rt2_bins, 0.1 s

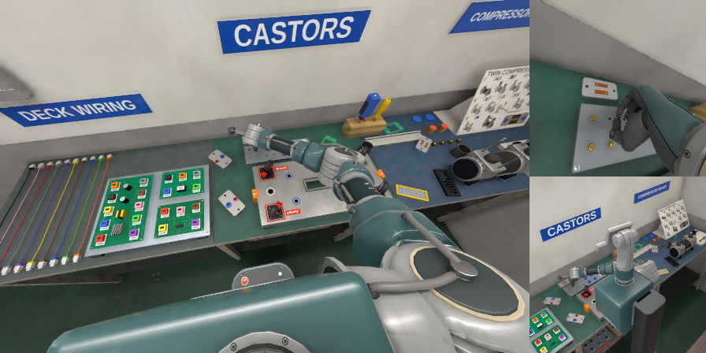R 678 -77 39, 4 7 -100, 90 -44 1, 1, tips 17 34 106, 19 57 108, 7 43 71, -10 40 64, -21 40 58. Base. Head -10 60. Camera 121 -14 719, 49 -9 -87, -17 -98 0

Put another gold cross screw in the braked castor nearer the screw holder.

0 118 126 138 129 127 125 253 128 128 128 128 128 128 128 128 128 128 128 128 128 128 128 128 128 128 128 128
